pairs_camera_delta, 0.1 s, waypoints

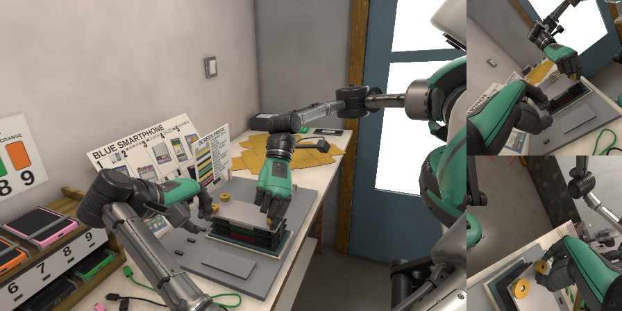R 90 146 633, -19 90 39, -6 38 -92, 13, tips 15 28 124, 15 67 126, 7 44 67, -10 42 59, -21 41 53. L -67 132 555, 25 73 64, -43 67 -60, 17, tips 15 -31 125, 23 -63 125, 6 -63 125, -10 -41 66, -21 -39 59. Base. Camera 494, -9 -92 -38

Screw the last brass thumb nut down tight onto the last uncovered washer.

R: position x=+0 y=+1 z=+1 rotation rx=+0.1 ry=+0.5 rz=+0.2 grip=+4 thumb thumb_x=+0 thumb_y=-4 thumb_z=+0 index index_x=+0 index_y=+3 index_z=+0 middle middle_x=+0 middle_y=+0 middle_z=+0 ring ring_x=+0 ring_y=+0 ring_z=+0 little little_x=+1 little_y=+0 little_z=+0 | L: position x=-1 y=-1 z=+0 rotation rx=+0.5 ry=+0.0 rz=-0.1 grip=+1 thumb thumb_x=-1 thumb_y=+0 thumb_z=+0 index index_x=+0 index_y=+0 index_z=+0 middle middle_x=+0 middle_y=+1 middle_z=+0 ring ring_x=+0 ring_y=+1 ring_z=-1 little little_x=+0 little_y=+0 little_z=+0 | base forward=+0 left=+0 turn_left=+0.0
